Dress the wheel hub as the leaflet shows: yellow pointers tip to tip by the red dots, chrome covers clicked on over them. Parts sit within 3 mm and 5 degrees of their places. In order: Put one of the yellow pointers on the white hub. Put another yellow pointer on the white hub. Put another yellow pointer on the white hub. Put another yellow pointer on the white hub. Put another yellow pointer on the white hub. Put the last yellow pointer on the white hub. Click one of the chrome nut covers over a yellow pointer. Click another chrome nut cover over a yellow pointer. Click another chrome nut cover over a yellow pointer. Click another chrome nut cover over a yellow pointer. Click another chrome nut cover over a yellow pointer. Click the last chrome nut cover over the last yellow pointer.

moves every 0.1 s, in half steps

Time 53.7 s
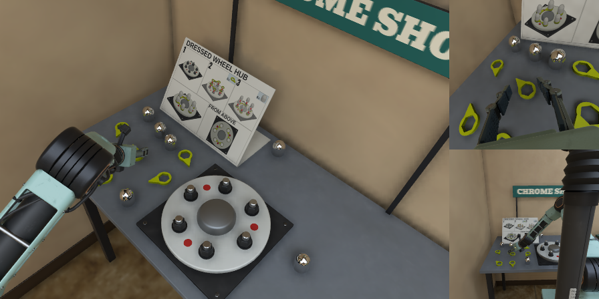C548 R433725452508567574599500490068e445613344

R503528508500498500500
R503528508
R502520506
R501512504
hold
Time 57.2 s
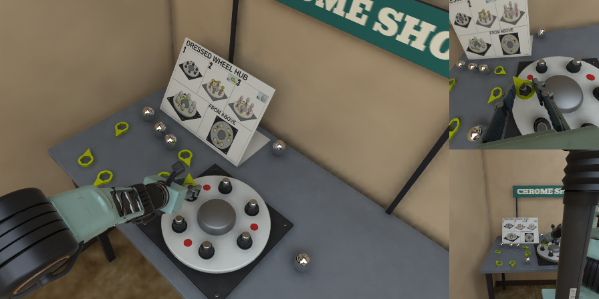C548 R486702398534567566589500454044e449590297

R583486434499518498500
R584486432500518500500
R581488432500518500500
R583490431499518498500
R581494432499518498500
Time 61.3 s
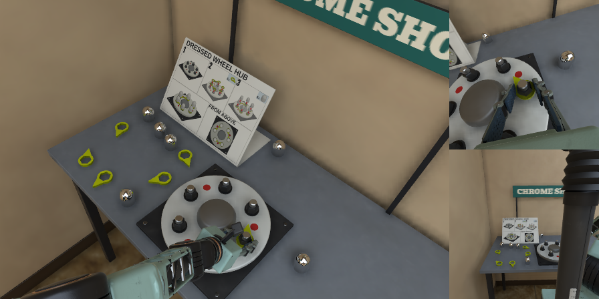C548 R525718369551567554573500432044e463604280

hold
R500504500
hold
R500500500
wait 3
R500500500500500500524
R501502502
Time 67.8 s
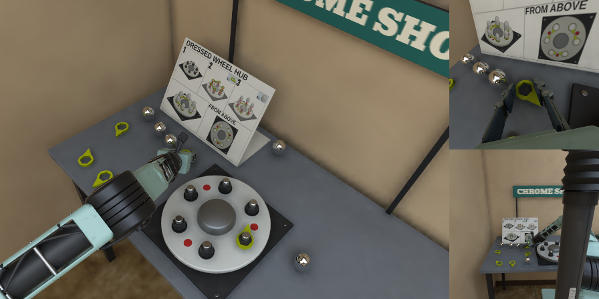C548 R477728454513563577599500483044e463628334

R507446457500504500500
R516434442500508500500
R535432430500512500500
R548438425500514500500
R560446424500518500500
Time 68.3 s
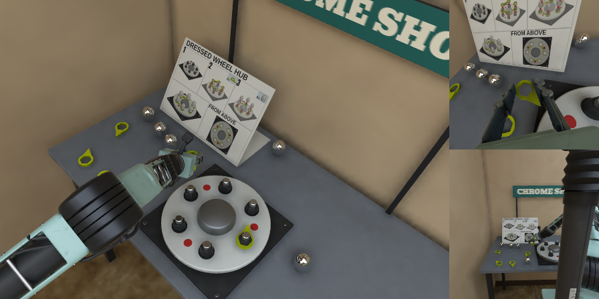C548 R485712437521563575596500473045e461611320

R567456423498520501500
R574464425498522501500e484458457
R579470426500524500500e485464461
R582476426500526500500e487472467
R585478424500526500500e488476471
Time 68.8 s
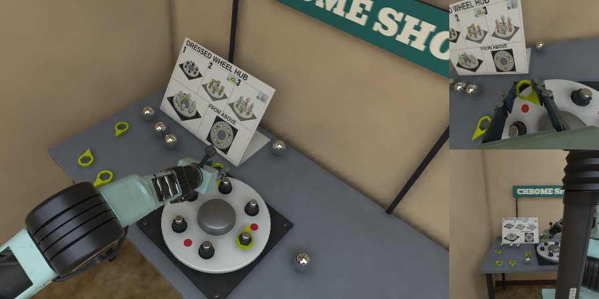C548 R506703417536563569588500453044e458601308

R583482428500526500500
R583486428499526498500
R582494429499524498500
R576502434500524500500
R556516452500518500500
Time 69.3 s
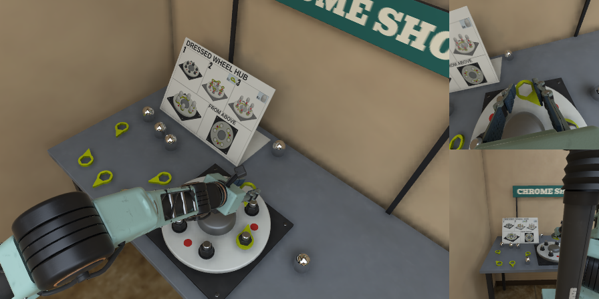C548 R528701398551563559575501434044e457598302

R534526472499510498500
R517524487499506498500
R506516495
R500506500
hold
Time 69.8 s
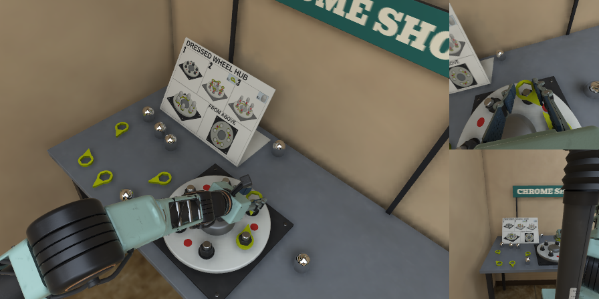C548 R531706396553563557573500432044e460601302

hold
hold
R500502500495500504500
R501502502492502506500
R501500502490502507500
R501500502490502507500
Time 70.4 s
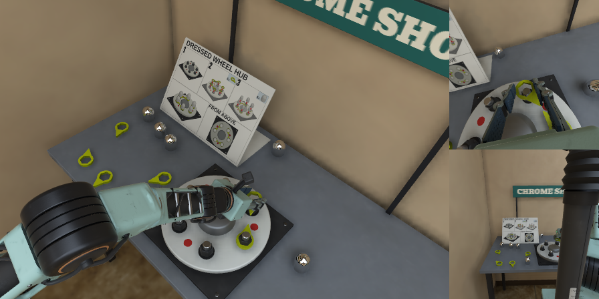C548 R531706396551568553573499431044e456599308

R501498502494502505500
R501498502495502504500
hold
hold
hold
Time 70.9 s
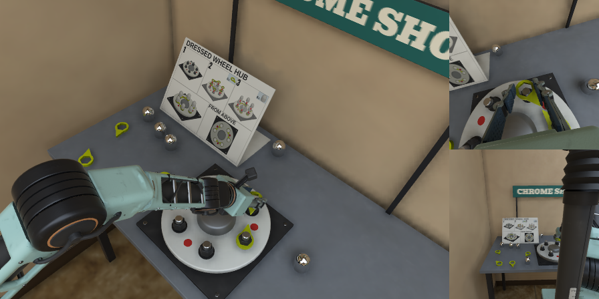C548 R531706396549571550572499431044e452597313

hold
R498502501
R498506501
R500510500499500498500
R499512498
R499512498
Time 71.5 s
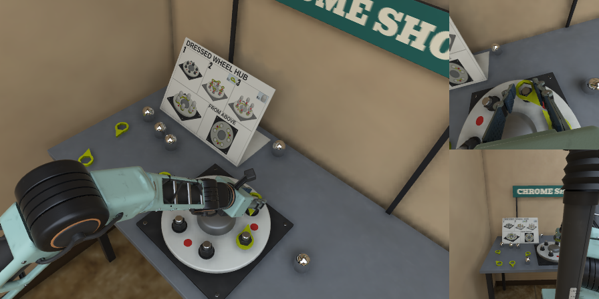C548 R531708396550571550572498431044e453598314

R500510500
R500510500
R500510500
R500510500
R500510500
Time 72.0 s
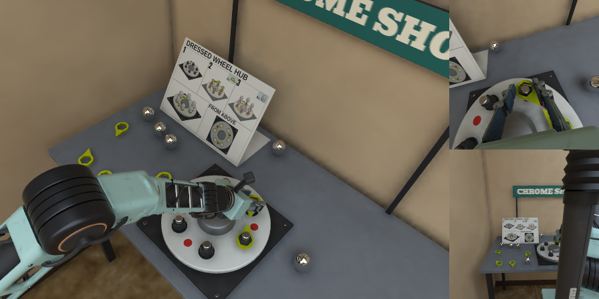C548 R531711396550571550572498431044e455600313

R500510500
R500510500
R500510500
R500510500
R500510500
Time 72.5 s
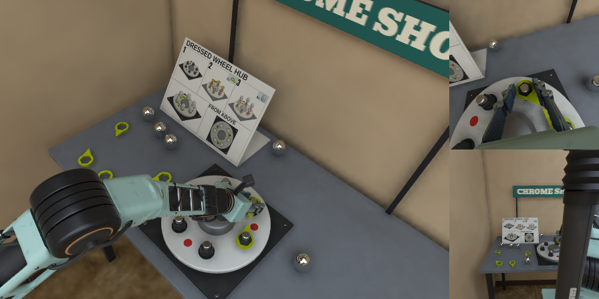C548 R531713396550571550572498431044e457601313

R500512500
R500512500
R500510500
R500510500
R500510500
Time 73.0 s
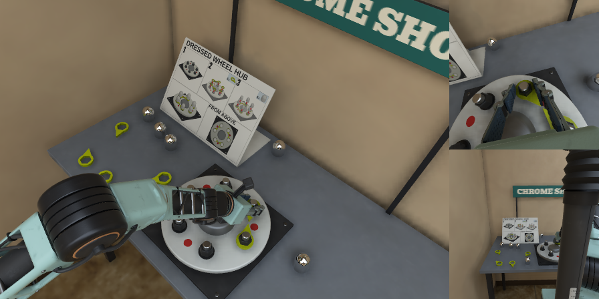C548 R531716396550571550572498431044e459603313

R500510500
R500510500
R500508500
hold
hold
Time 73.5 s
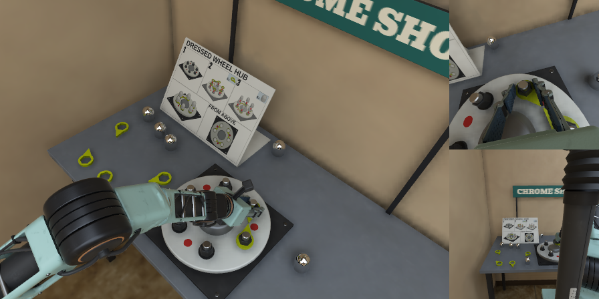C548 R531718396550571550572498431044e460605312

R499504498498500501524
hold
R500500500
hold
hold
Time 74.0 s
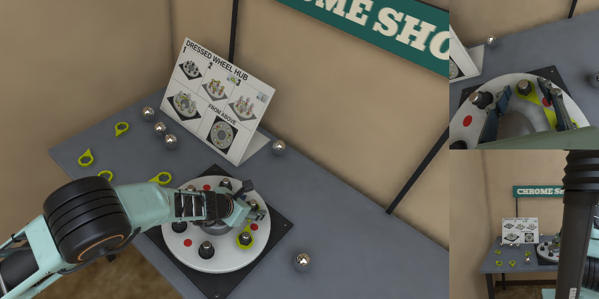C548 R531718396550571549572498431069e460605313

hold
R496492498
R490476493
R473454488502496499500
R453436488502492499500
R430434494500486500500
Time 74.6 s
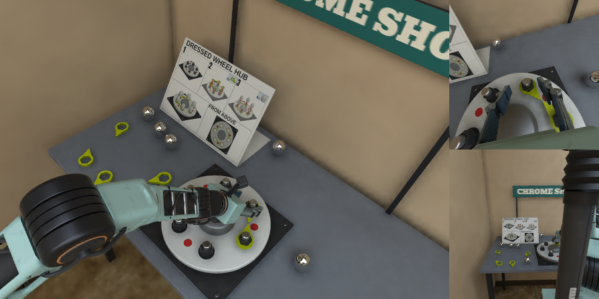C548 R525709394549571551574498433069e455597308

R411446508501480502500
R401464519501474502500
R395480528501470502500
R392494537501470502500
R392506543501468502500
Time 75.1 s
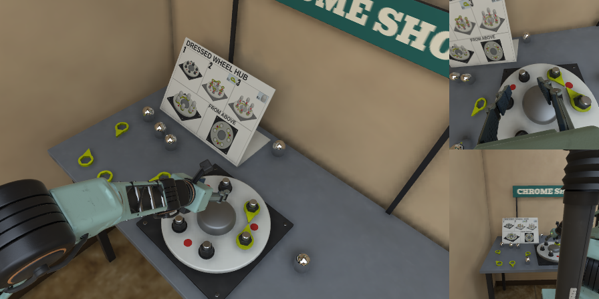C548 R498700399535570562587499451069e448589299

R396512545501466502500
R399516543501468502500
R397516544501468502500e517518509
R394518546501466502500e518520517
R399518545501468502500
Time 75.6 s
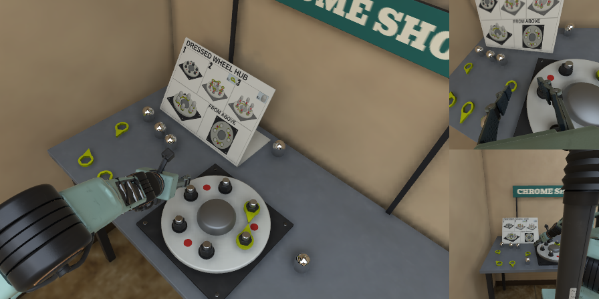C548 R470704410515570570598499480069e452593300

R396518545502468503500
R396516545503468500500
R397516544503468500500
R398516541501468502500
R399516543501468502500
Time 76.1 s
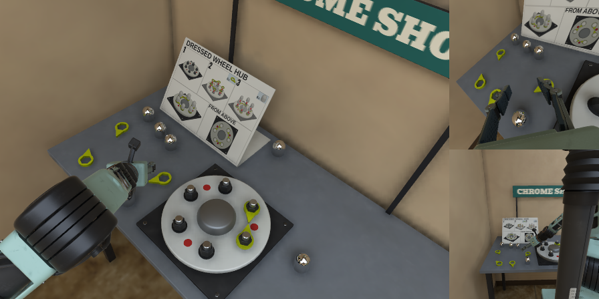C548 R441709422493569572600500509069e456599309

R397516544501468502500
R397518544501470502500
R399518543503470500500
R399518543503468500500
R401522541501470502500
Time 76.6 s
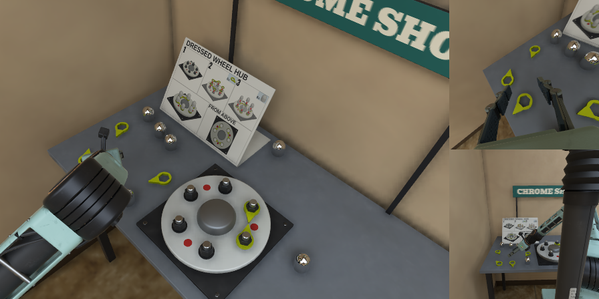C548 R413714434472568568592500538069e457608325

R406526542501472502500
R421528535501476502500
R447528526500484500500
R469522516502492499500
R485516509
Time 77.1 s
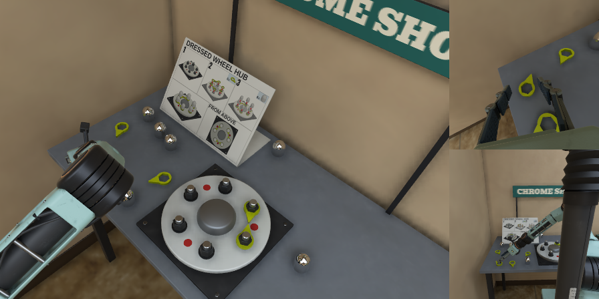C548 R395721442460567562584500555069e454617338

R495510504
hold
hold
hold
R500514507
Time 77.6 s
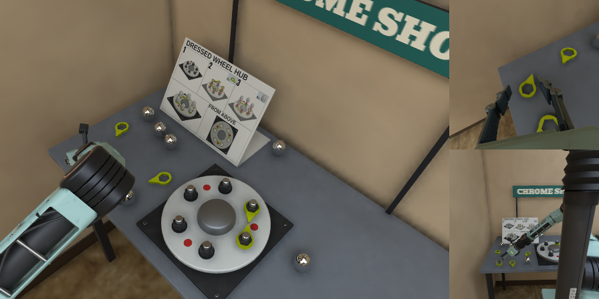C548 R394722443460567562584500555069e454618339

R498528514
R495536514500500503500
R496532511
R498522507
R498514504
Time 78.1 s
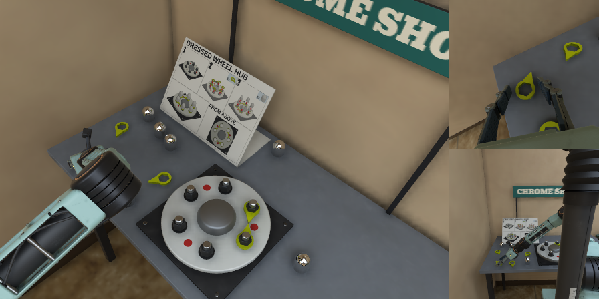C548 R393730446459567562584501555069e455626343

hold
hold
R500500500500500500460
R500500500500500500460
R500500500500500500460
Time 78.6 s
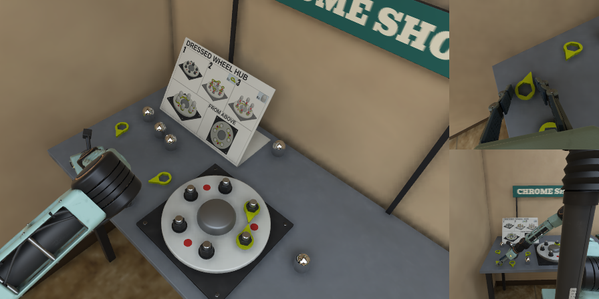C548 R393730446459567562584501555052e455627344

R500500500500500500460
R500500500500500500460
R500500500500500500490
R500500500500500500490
R500500500500500500490
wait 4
R503482498
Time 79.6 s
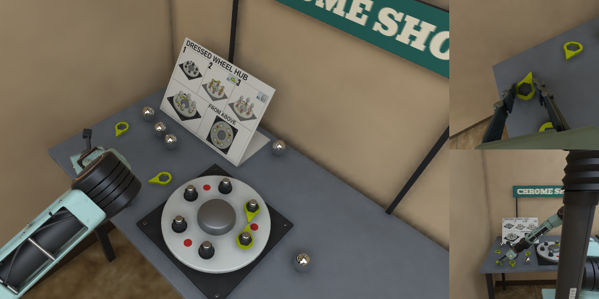C548 R394730446459567562584501555044e455627344

R511462494500504500500
R535446486500514500500
R557440476500524500500
R576446467500532500500e491428446
R583458464500536500500
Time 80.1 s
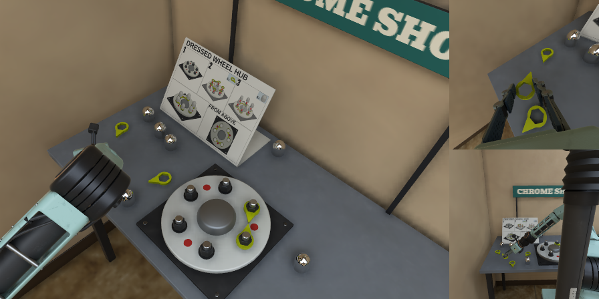C548 R405717441470567568592501540044e454612333

R589470464500538500500
R590478463500538500500
R589482462500536500500
R589484462499538498500
R591486460499538498500
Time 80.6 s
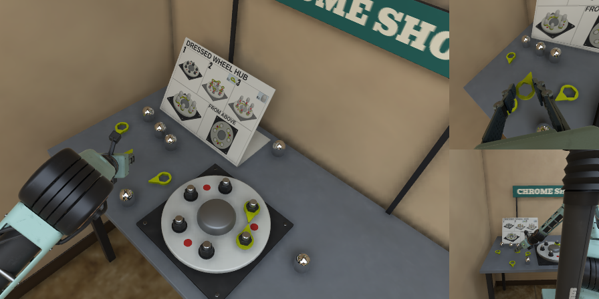C548 R432710430498566575600500502044e452600321

R586488461500538500500
R591486460500538500500
R589486462499538498500e471468485
R589486462499538498500e469470489
R589486462500538500500e471474492
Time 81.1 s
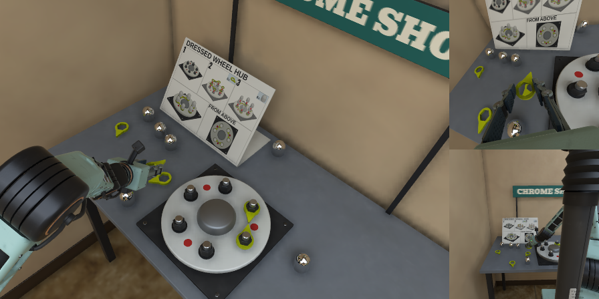C548 R456707419524567571594500467044e447593315

R591486460500538500500e474478495
R588486460499538498500e477482500
R585490462499538498500e480486503
R579494465500536500500e485492507
R562500472500528500500
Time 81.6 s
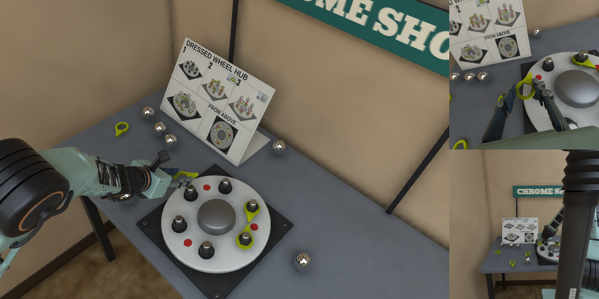C548 R479704409546567559578501437044e442588314

R544504481499518498500
R524508489499510498500
R511508494500506500500
R503504498
hold
hold
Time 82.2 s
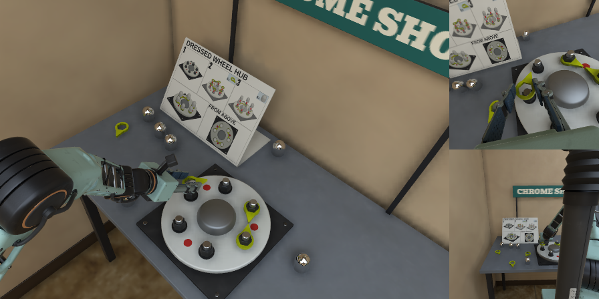C548 R484705407550567555573500432044e442589315

R500504500
R500508500
R502510499
R502510499
R500510500
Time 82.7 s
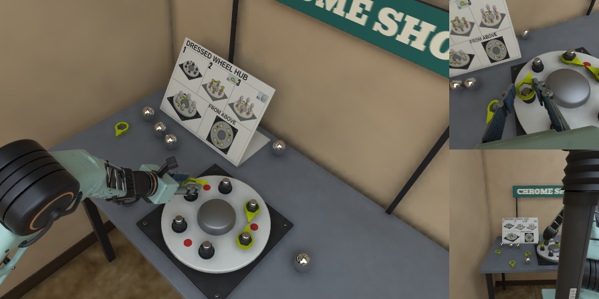C548 R484708407550567555573501432044e444591315

R500512500499500498500
R500512500
R500512500
R499510498
R499510498498500501500
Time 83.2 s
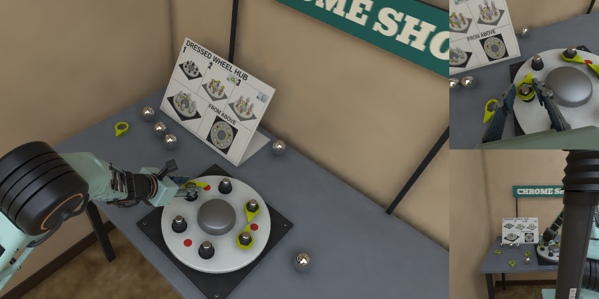C548 R484711407551567554573500432044e446593317

R500510500
R500512500
R500512500
R500512500
R500510500
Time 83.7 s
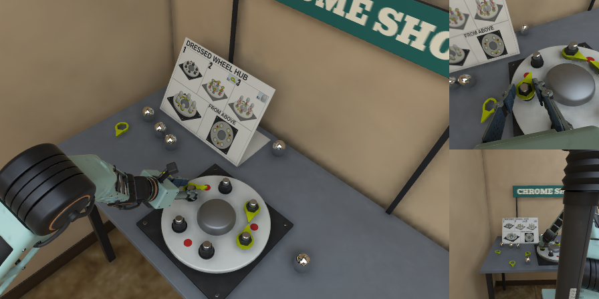C548 R484714407551567554573500432044e448595318

R500510500
R500512500
R500512500
R500510500
R500510500
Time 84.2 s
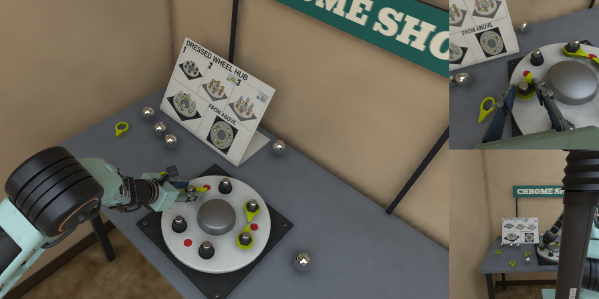C548 R484717407551567554573500432044e450597319

R500512500
R500512500
R500508500
hold
hold
R500500500500500500500
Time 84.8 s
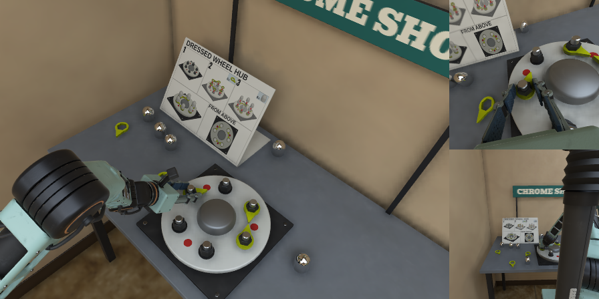C548 R484718407551567554573500432044e451599319

hold
hold
hold
R500502500500500500524
R500504500
hold
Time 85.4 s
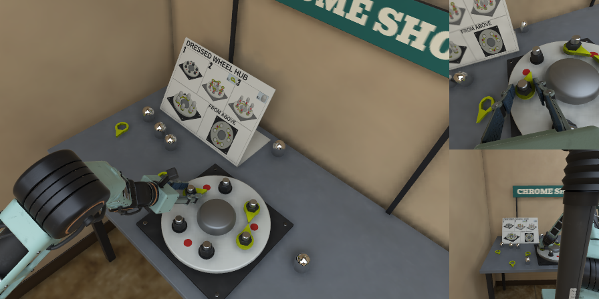C548 R484719407551567554573500432055e451599319

hold
hold
hold
R500494500
R498478501
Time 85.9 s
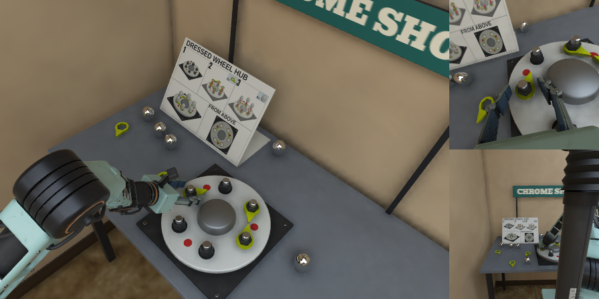C548 R484718407551567554573500432069e451599319

R495458506
R483436518
R470426533
R452434552
R437456566
